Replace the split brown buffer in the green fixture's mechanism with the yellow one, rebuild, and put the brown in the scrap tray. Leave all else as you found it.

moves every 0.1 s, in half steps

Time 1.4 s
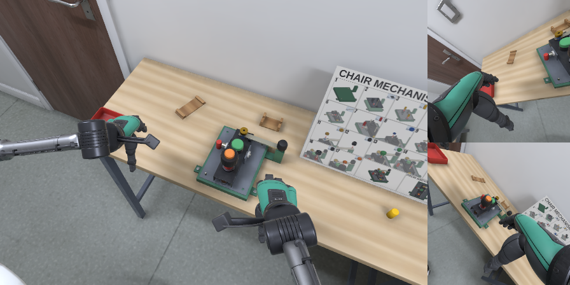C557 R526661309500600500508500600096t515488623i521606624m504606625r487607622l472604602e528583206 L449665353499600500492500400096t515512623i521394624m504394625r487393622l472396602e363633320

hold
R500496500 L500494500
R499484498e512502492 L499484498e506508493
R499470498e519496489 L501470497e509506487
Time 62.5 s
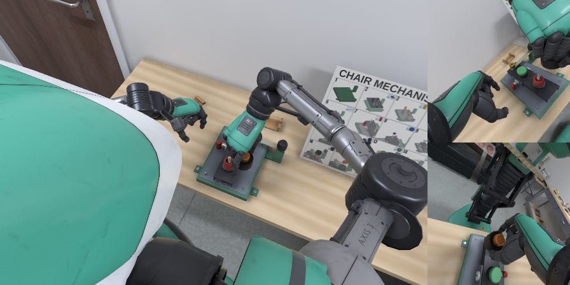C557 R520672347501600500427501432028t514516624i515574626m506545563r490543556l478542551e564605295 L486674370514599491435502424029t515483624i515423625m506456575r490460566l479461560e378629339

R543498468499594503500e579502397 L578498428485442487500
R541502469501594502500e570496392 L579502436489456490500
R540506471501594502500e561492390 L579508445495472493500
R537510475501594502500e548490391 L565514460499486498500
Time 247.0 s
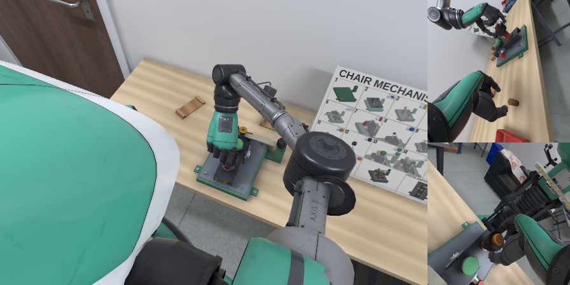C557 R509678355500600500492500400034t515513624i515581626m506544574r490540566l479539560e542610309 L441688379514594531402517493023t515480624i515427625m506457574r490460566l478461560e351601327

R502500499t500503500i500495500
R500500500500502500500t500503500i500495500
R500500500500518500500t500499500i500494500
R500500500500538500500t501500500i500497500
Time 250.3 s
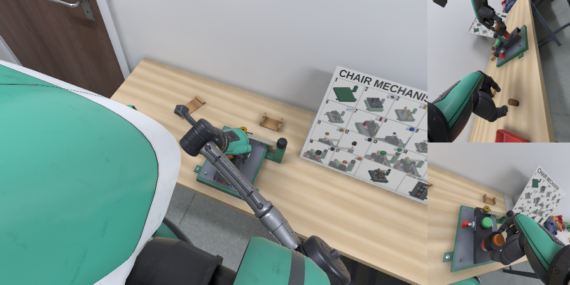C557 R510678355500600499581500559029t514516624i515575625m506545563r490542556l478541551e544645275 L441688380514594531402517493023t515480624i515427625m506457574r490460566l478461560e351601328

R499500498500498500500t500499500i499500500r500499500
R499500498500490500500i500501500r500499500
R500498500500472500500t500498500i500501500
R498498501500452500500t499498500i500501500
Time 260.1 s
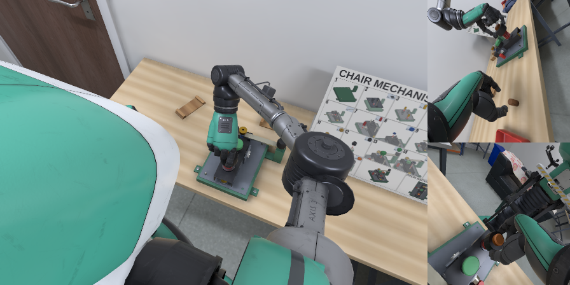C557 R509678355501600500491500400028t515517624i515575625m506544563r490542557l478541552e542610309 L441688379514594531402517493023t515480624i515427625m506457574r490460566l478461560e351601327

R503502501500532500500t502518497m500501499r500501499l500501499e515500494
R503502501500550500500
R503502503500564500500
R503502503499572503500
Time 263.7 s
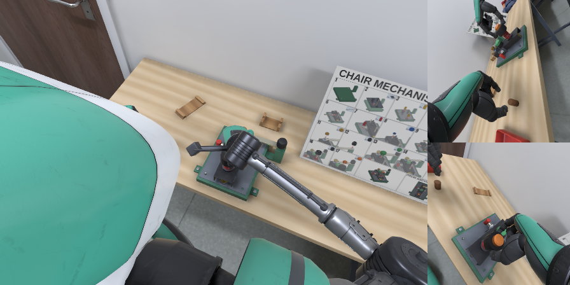C557 R510679355500600500501500600029t512516624i516574625m506545562r489543556l478542551e570625269 L441688379514594531402517493023t515480624i515427625m506457574r490460566l478461560e351601327

R501500502502510499500t509519497
R501500502502508499500
R500500500500498500500
R500500500498496501500
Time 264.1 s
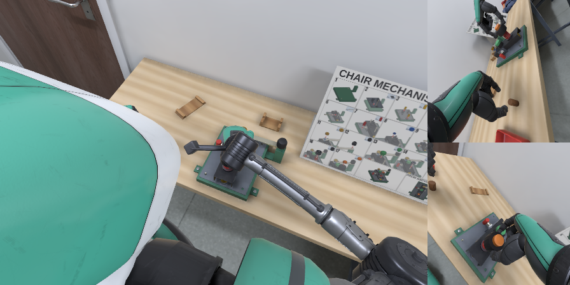C557 R510679355500600500504500600029t512516624i516574626m506545562r489543556l478542551e569626269 L441688379514594531402517493023t515480624i515427625m506457574r490460566l478461560e351601327

Rt511519496
hold
hold
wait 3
Rt506510499i500492499 L501508502
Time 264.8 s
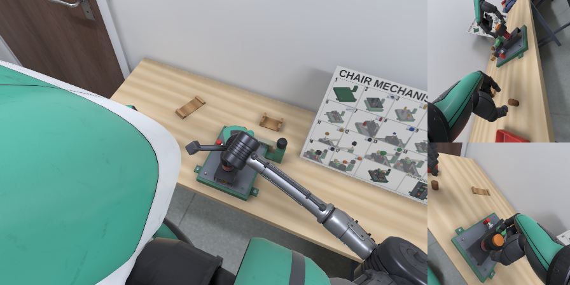C557 R510679355499600500503500600029t513516624i516574626m506545562r489543556l478542551e570626269 L441688379514594531402517493023t515480624i515427625m506457574r490460566l478461560e351601327

Rt499500500i500500501 L502518505
Rt500499500i500501500 L503524507
Rt500498500i500501500 L503522507
Rt501498500i500502499 L502512504
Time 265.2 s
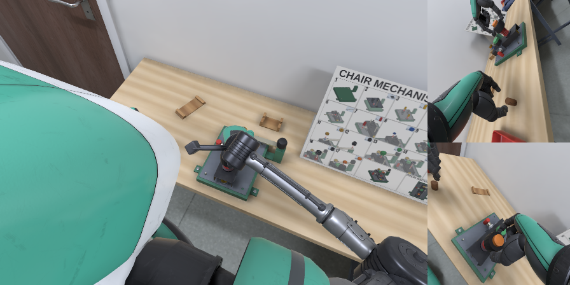C557 R510679355499600500504500600032t512514624i516576626m506545562r489543556l478542551e570626269 L442693381514594531402517493023t515480624i515427625m506457574r490460566l478461560e352605328

R500496500t501498500i500502500
R500480500t502493500i500509500m500499504r500498503l501498503
R501460497t502494500m500499506r500499503l500499503
R509444490500494500500i499506499m500500506r500498506l500499503
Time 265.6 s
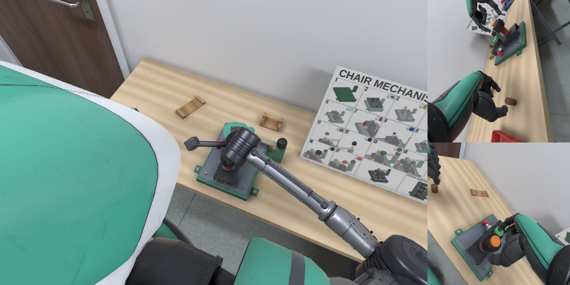C557 R510674355499600500504500600042t514508624i516585626m506544567r490542559l478541553e570625270 L441693381514594531402517493023t515480624i515427625m506457574r490460566l478461560e352605328

R518438477500486500500t501499500m500500506r500500504l501497503
R537446451500472500500i499501500m500500505r500500503l501498504
R554458425500458500500m500499504r500500502
R564466413499452498500r500500502
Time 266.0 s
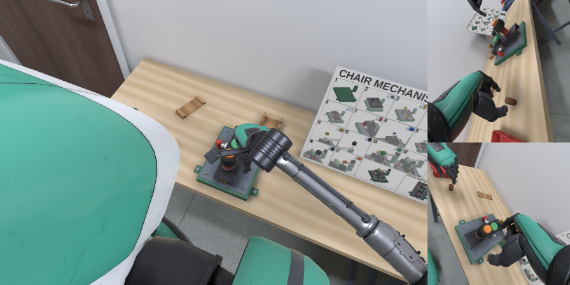C557 R518663343500600500481500598043t515507624i515586626m506543573r490541563l478539557e579615258 L441693381514594531402517493023t515480624i515427625m506457574r490460566l478461560e352605328

R565468410499450498500m500500501r500500502l501500502
R564470412500450500500m500500501r500500502 L500500500
R558470419500454500500
R547476438500464500500r500499501
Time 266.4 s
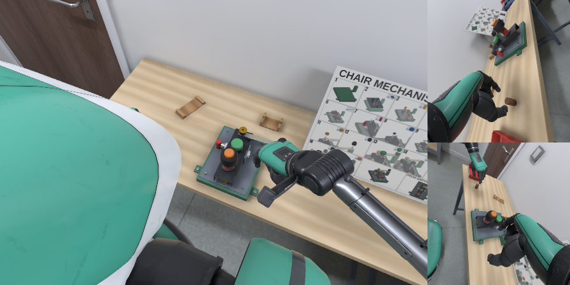C557 R531657326501600501450500586043t515507624i515586626m506543574r490541565l479538559e585598235 L442693381514594531402517493023t515480624i515427625m506457574r490460566l478461560e352606328

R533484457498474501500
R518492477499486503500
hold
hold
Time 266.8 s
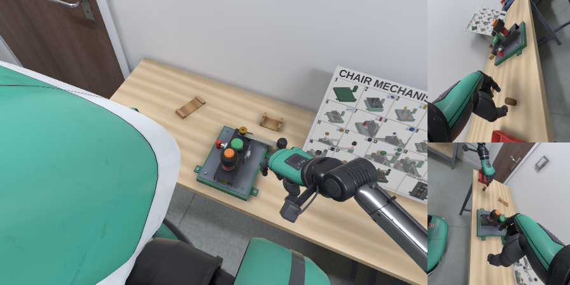C557 R534655322500600501442499582043t515507624i515586626m506543574r490540566l479539559e584591228 L442693381514594531402517493023t515480624i515427625m506457574r490460566l478461560e352606328

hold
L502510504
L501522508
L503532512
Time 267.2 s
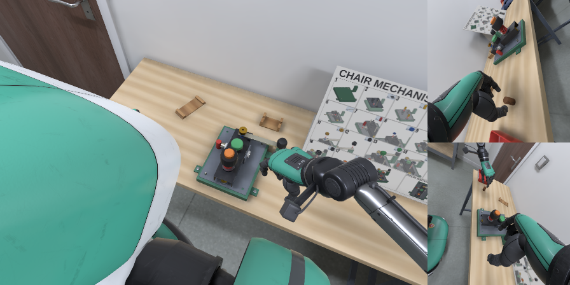C557 R534655322500600501442499582043t515507624i515586626m506543574r490540566l479539559e584592228 L442696382514594531402517493023t515480624i515427625m506457574r490460566l478461560e353608328

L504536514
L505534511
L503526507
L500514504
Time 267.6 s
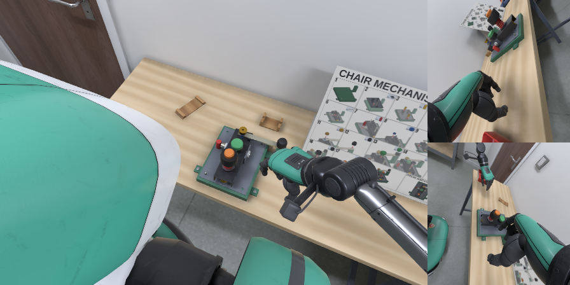C557 R534655322500600500442499582043t515507624i515586626m506543574r490540566l479539559e584592228 L443702384514594531402517493023t515480624i515427625m506457574r490460566l478461560e356614328

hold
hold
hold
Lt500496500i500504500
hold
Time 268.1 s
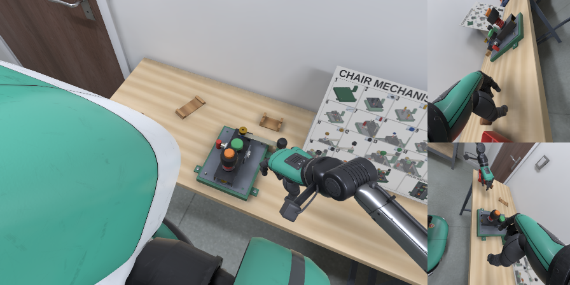C557 R534655322500600501442499582043t515507624i515586626m506543574r490540566l479539559e584592228 L443702384514594531402517493020t515478624i516429625m506457574r490460566l478461560e356615328

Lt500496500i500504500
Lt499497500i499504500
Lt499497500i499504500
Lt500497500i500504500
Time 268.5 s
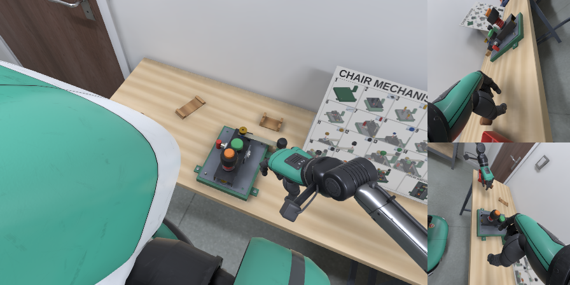C557 R534655322500600501442499582043t515507624i515586626m506543574r490540566l479539559e584592228 L443702384514594531402517493014t515474624i515433625m506457574r490460566l478461560e356615328

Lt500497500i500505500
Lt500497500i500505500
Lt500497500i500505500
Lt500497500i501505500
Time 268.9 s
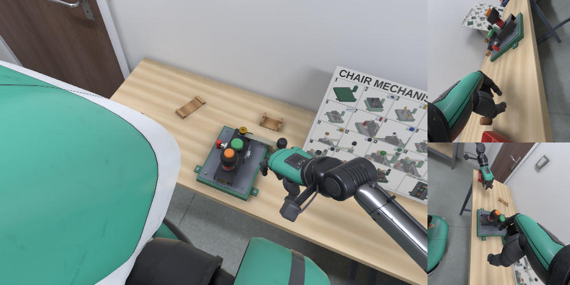C557 R534655322500600500442499582043t515507624i515586626m506543574r490540566l479539559e584592228 L443702384514594531402517493007t515470624i515439625m506457574r490460566l478461560e356615328

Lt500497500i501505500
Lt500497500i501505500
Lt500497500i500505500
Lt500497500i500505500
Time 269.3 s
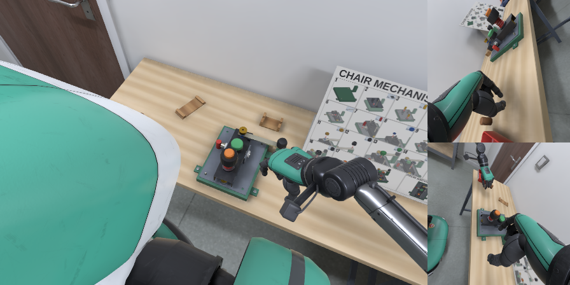C557 R534655322500600500442499582043t515507624i515586626m506543574r490540566l479539559e584592228 L443702384514594531402517493001t515467624i516445626m506457574r490460566l478461560e356615328

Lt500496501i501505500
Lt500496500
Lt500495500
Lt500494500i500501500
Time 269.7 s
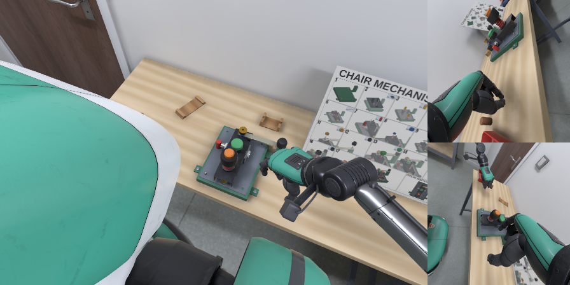C557 R534655322500600500442499582043t515507624i515586626m506543574r490540566l479539559e584592228 L443702384514594531402517493000t515462624i517449626m506457574r490460566l478461560e356615328

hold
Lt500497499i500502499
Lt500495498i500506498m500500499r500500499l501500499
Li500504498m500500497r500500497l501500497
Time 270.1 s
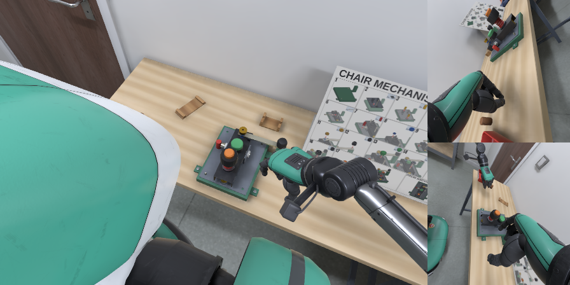C557 R534655322500600500442499582043t515507624i515586626m506543574r490540566l479539559e584592228 L443702384514594531402517493000t515461625i517450625m506457574r490460566l479461559e356615328

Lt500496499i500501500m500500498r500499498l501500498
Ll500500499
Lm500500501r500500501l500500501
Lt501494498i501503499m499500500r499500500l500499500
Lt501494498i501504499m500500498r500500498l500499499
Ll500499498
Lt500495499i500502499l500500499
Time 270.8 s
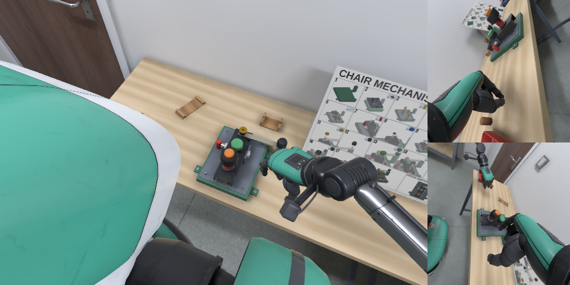C557 R534655322500600500442499582043t515507624i515586626m506543574r490540566l479539559e584592228 L443702384514594531402517493000t515461624i517449625m506457570r490459563l478460557e356615328

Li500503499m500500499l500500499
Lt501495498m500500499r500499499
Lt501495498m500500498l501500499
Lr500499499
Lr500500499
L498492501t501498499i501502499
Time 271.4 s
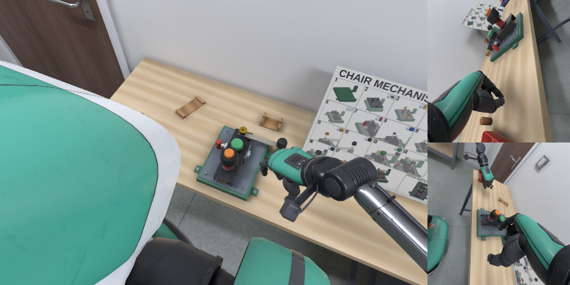C557 R534655322500600500442499582043t515507624i515586626m506543574r490540566l479539559e584592228 L443702384514594531402517493000t515460624i517448626m506457568r490459561l479460555e356615328

L497476503t500508500i499492501m500500503r500501502l500500501
L494460511t500518500i499481501m500500505l500501503
L492448521498498501500t500520500i498478500m500500505l500502503
L490454526496486500500t500514500m500500502r500500502l500501503
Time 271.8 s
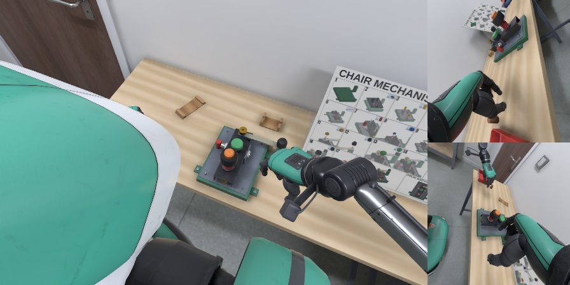C557 R534655322500600500442499582043t515507624i515586626m506543574r490540566l479539559e584592228 L441695386514594531402517492015t515475624i516433626m506457573r490460563l479461558e354610328

L492472527488470499500t500506500m500500502r500500502
L496488526484460498500m500500501r500500502e500508496
L497494532481450497500e505538482
L493498538479442498500
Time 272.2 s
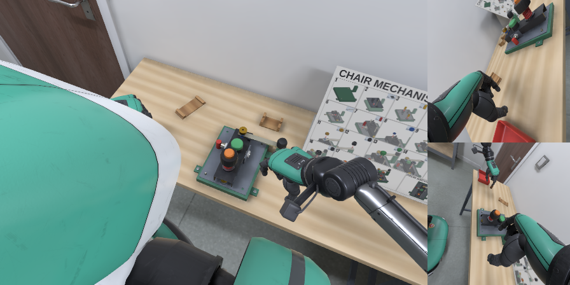C557 R534655322500600500442499582043t515507624i515586626m506543574r490540566l479539559e584592228 L440691392507597524408515465024t515481624i515425626m506457574r490460565l479461560e355611328

L490498546479438498500t500499500i500501500
L491500550479438498500
L491502550479438498500
L492502547479438498500
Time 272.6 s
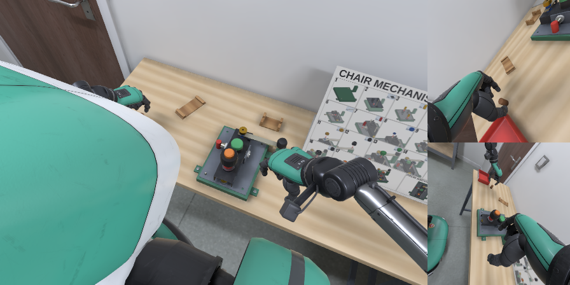C557 R534655322500600501442499582043t515507624i515586626m506543574r490540566l479539559e584592228 L438691402501599510432508427023t515480624i515426626m506457574r490460565l479461560e360622326

L494502540482446499500
L496502530485458500500
L497500519492474501500
hold
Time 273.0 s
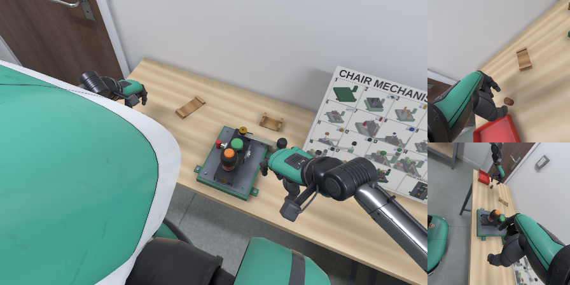C557 R534655322500600500442499582043t515507624i515586626m506543574r490540566l479539559e584592228 L437692408500600500458500409023t515480624i515426626m506457574r490460565l479461560e367630327

R500498500 L500500500500498500500
hold
hold
hold
L500512500
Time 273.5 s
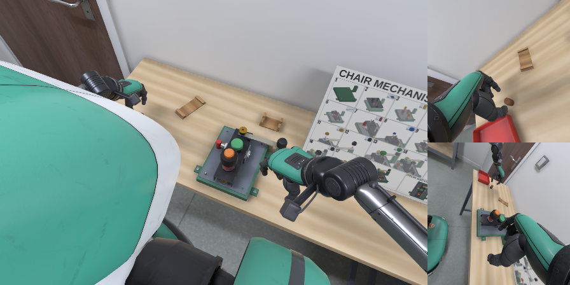C557 R534655322500600501442499582043t515507624i515586626m506543574r490540566l479539559e584592228 L437692408500600500459500409023t515480624i515426626m506457574r490460565l479461560e367630327

L497524499
L497536499
L497540499
L497536499
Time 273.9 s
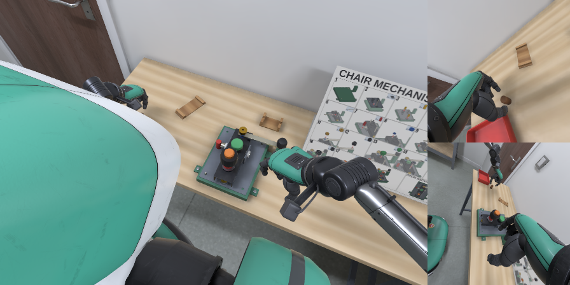C557 R534655322500600501442499582043t515507624i515586626m506543574r490540566l479539559e584592228 L436698408500600500459500409023t515480624i515426626m506457574r490460565l479461560e369632326

L499528498
L500516500
hold
hold
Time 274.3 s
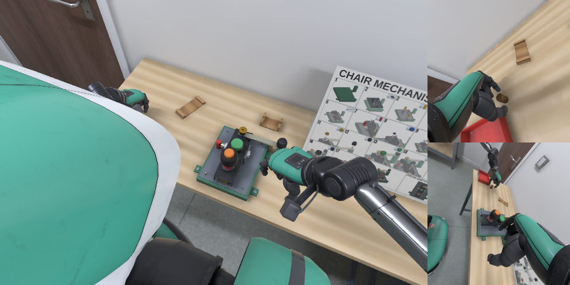C557 R534655322500600501442499582043t515507624i515586626m506543574r490540566l479539559e584592228 L436702408500600500459500409023t515480624i515426626m506457574r490460565l479461560e370634326

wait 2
Lt500498500i500504500
Lt500496500i500506500
Lt500496500i500506500
Lt500496500i500506499
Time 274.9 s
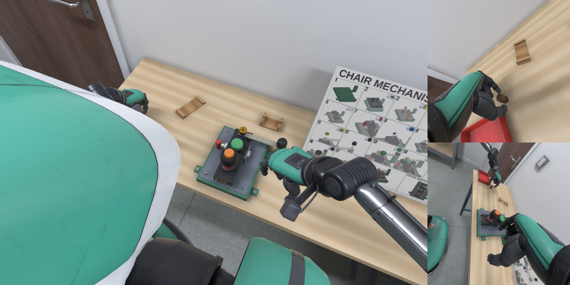C557 R534655322500600500442499582043t515507624i515586626m506543574r490540566l479539559e584592228 L436702408500600500459500409018t515477624i515431626m506457574r490460565l479461560e370634326

Lt500496500i500506500
Lt500496500i500505500
Lt500496500i500505500
Lt500496500i501506500
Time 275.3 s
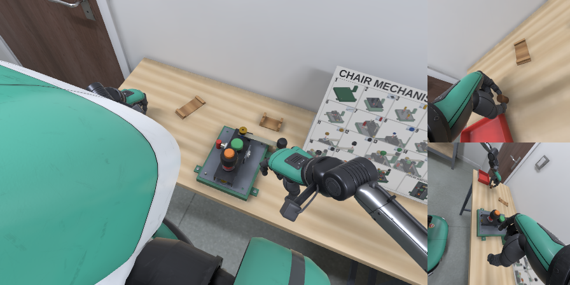C557 R534655322500600500442499582043t515507624i515586626m506543574r490540566l479539559e584592228 L436702408500600500459500409010t515472624i515437626m506457574r490460565l479461560e370634326

Lt500496500i501506500
Lt500499499i500502499
Lt500494499i500505498m500500499r500500499l500500499
Lt501490497i501509496m500500497r500500497l501500497
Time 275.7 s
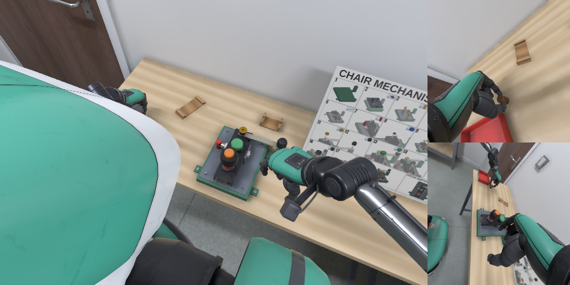C557 R534655322500600500442499582043t515507624i515586626m506543574r490540566l479539559e584592228 L436702408500600500459500409008t515472624i516440625m506457574r490460565l479461559e370634326

Lt501488497i502510497
Lt501488497i502511497m500500497r500500497l501499497
Lm500500497r500500497l501499497
Lm500500497
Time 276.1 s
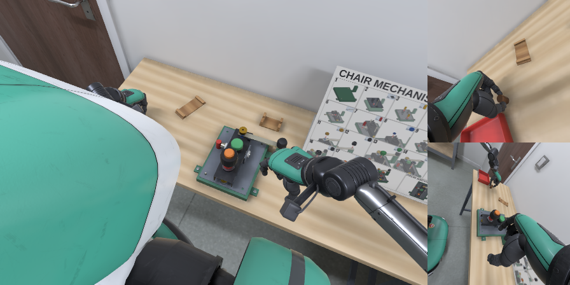C557 R534655322500600500442499582043t515507624i515586626m506543574r490540566l479539559e584592228 L436702408500600500459500409007t515470624i516440626m506456570r491460561l479460556e370634326

Lm500500497r500500497l500500498
L500496500
L500482500t502489497m500500497r499499497l500500498
L498464501
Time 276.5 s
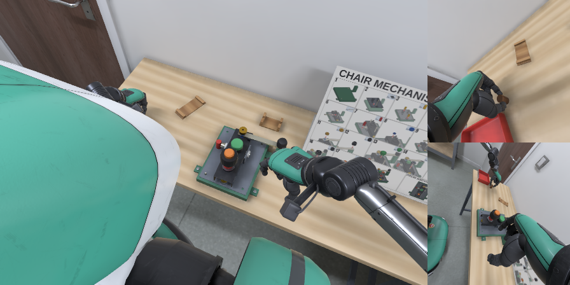C557 R534655322500600500442499582043t515507624i515586626m506543574r490540566l479539559e584592228 L436701408500600500459500409007t515470624i516440626m507456567r490460558l479460553e369633326

L493442499m500500497l500499498
L483434497
L452450491m500499498r500499499l500499499
L423478484
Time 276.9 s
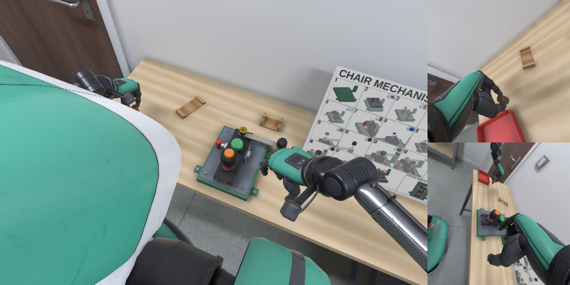C557 R534655322500600500442499582043t515507624i515586626m506543574r490540566l479539559e584592228 L431689407500600500459500409007t515470624i516440626m507456564r490459557l478459551e362626325

L406498480
L406508480m500499499r500498499l500499500
L425508485
L448506490
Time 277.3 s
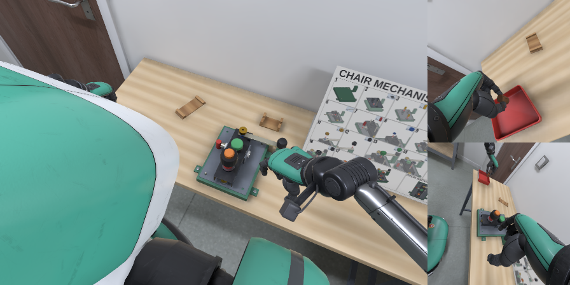C557 R534655322500600501442499582043t515507624i515586626m506543574r490540566l479539559e584592228 L413690403500600500458500409008t515470624i516440626m507455563r490457556l478458551e351612321

L474504496
L491502500
hold
hold
hold
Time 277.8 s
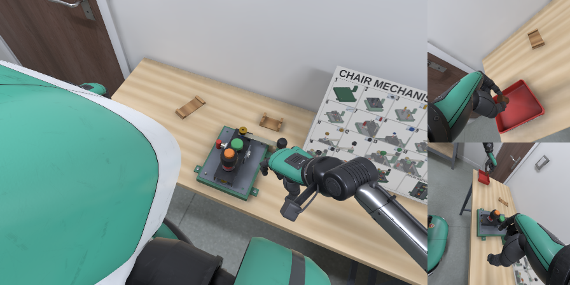C557 R534655322500600500442499582043t515507624i515586626m506543574r490540566l479539559e584592228 L410690403500600500458500409008t515470624i516440626m507454563r490457556l478458551e350609321

L501516488
L503532481
L502542484
L501540493
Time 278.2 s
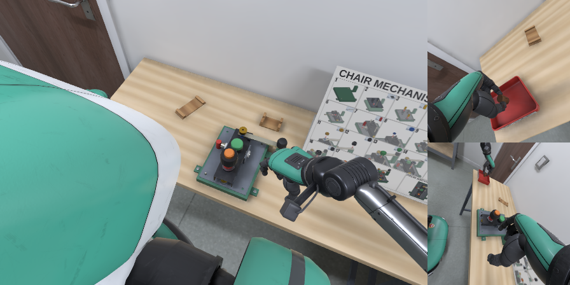C557 R534655322500600501442499582043t515507624i515586626m506543574r490540566l479539559e584592228 L410696400500600500458500409008t515470624i516440626m507454563r490457556l478458551e351612320

L501526497
hold
hold
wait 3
L500502500
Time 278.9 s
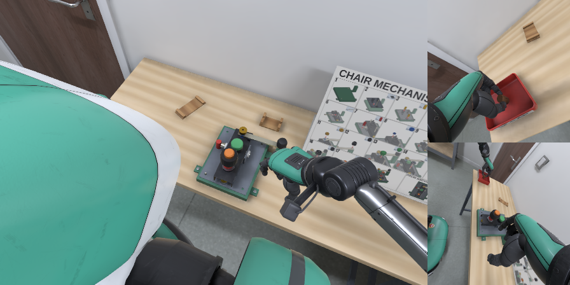C557 R534655322500600501442499582043t515507624i515586626m506543574r490540566l479539559e584592228 L410699400500600500458500409008t515470624i516440626m507454563r490457556l478458551e352615319

R500500500 L500506500
L500508500
L500510500
L500510500
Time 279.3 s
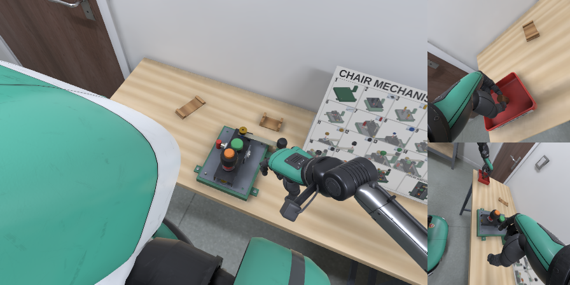C557 R534655322500600501442499582043t515507624i515586626m506543574r490540566l479539559e584592228 L410701400500600500458500409008t515470624i516440626m507454563r490457556l478458551e352616319

L500510500
L499500498
L499498498
hold
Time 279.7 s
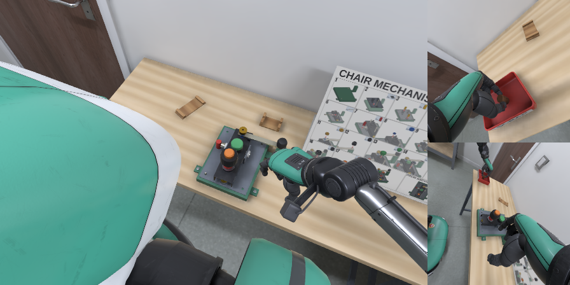C557 R534655322500600501442499582043t515507624i515586626m506543574r490540566l479539559e584592228 L410701400500600500458500409008t515470624i516440626m507454563r490457556l478458551e352616318

hold
hold
hold
Lt502492498i501507497
Lt500498500i500502500
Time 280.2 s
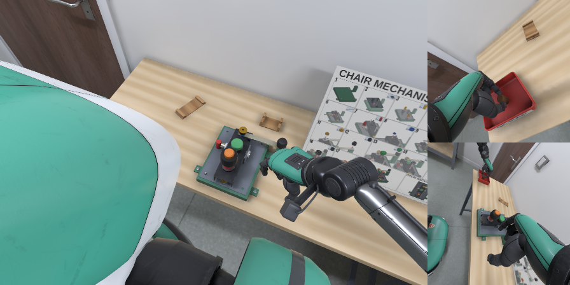C557 R534655322500600501442499582043t515507624i515586626m506543574r490540566l479539559e584592228 L410701400500600500458500409008t516470624i516440626m507454563r490457556l478458551e352616319

Lt500501500i500499500
Lt500502500i500499500
Lt500502500i500498500
Lt500502500i500498500
Lt500506500i500491500m500500502r500501502l500501501
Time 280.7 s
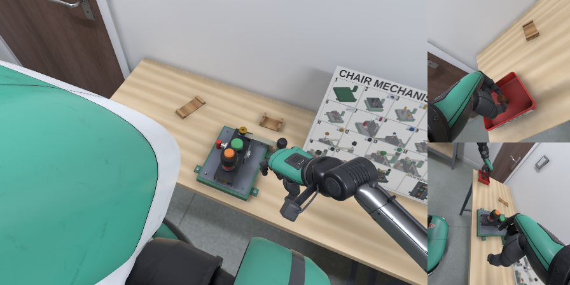C557 R534655322500600501442499582043t515507624i515586626m506543574r490540566l479539559e584592228 L410701400500600500458500409012t516473624i516438626m507454563r490457556l478458551e352616318

Lt499509500i499489500m500502506r500504504l501502505
Lt500506500m500501504r500501505l500501503
Lt500502500m500501508r500501503l501502503
Lr500499504l501502503
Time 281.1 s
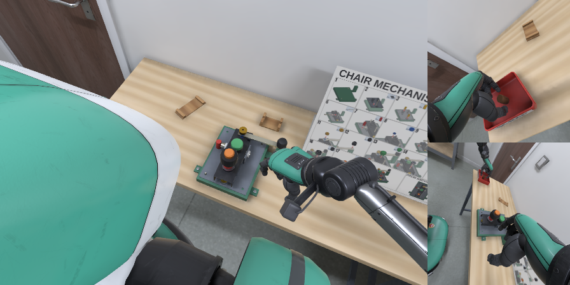C557 R534655322500600501442499582043t515507624i515586626m506543574r490540566l479539559e584592228 L410701400500600500458500409024t515480624i515427626m507456569r490459560l478460555e352617319

Lm500500505
L500494500r500499503l500500502
L500476500r500500502l500500501
L497456499l500500501
